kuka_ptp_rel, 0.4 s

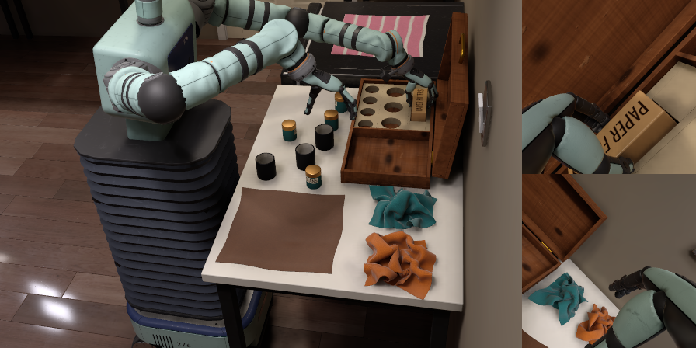R joints 112 76 -86 113 -124 83 -138, 523 -199 296, 0 0 -100, 100 0 0, 81, tips 13 -10 103, 18 89 104, 3 90 105. L joints 67 36 -46 53 64 -65 48, 705 237 45, 0 0 -100, -100 -1 0, 35, tips 13 -15 105, 17 -62 105, 3 -62 105. Torso joints 240. Base. Camera 738 -1367 1087, -25 74 -62, 97 24 -10

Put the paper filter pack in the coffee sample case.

R: PTP_REL {A1 0.02, A2 0.07, A3 0.02, A4 0.08, A5 0.00, A6 0.01, A7 0.01}
L: PTP_REL {A1 0.08, A2 0.15, A3 0.07, A4 0.33, A5 0.12, A6 -0.36, A7 0.21}
L: GRIP(36.6)
L: SET_thumb({thumb_x -1.0, thumb_y 22.1, thumb_z 4.4})
L: SET_index({index_x 0.3, index_y -14.3, index_z 3.1})
L: SET_middle({middle_x -0.4, middle_y -8.3, middle_z 2.1})
